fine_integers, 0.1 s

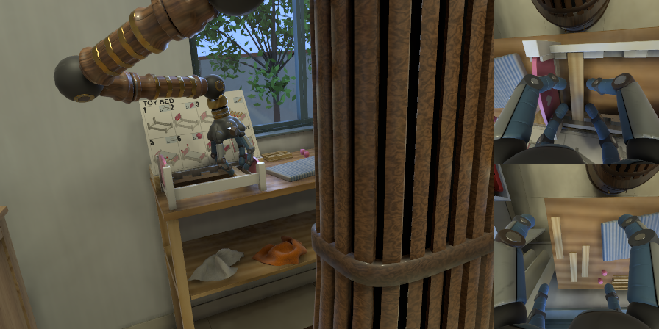R 518 -398 943, 0 0 -100, 73 68 0, 195, tips 0 -110 179, 109 0 179, 0 109 179, -109 0 179. L 519 127 834, -3 -18 -98, -66 74 -12, 61, tips 0 40 179, 40 0 179, 0 -40 179, -40 0 178. Base. Camera -561 496 1144, 90 -34 -26, -38 -92 -8
51827,-39769,94261,-12470,-28811,-33,19540,0,-10967,17889,10949,0,17895,1,10943,17897,-10948,0,17895,51894,12654,83369,10773,-28464,2431,6062,0,3973,17850,4005,21,17860,-14,-4050,17928,-3989,-11,17838,0,0,0

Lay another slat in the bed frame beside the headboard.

51828,-39754,94266,-12470,-28810,-38,19540,0,-10956,17894,10935,2,17900,1,10935,17900,-10935,2,17900,51951,12897,84791,10774,-28459,2423,6035,0,3966,17853,4091,95,17921,36,-4026,17853,-4003,-2,17834,1,1,1
